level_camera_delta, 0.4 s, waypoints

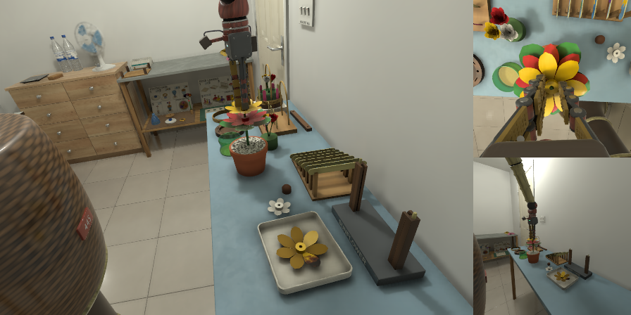R -12 256 695, -1 100 -1, 22 0 -98, 20. Camera 489, -7 54 84, 99 12 0

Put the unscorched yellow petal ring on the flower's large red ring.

R501510500500500500494
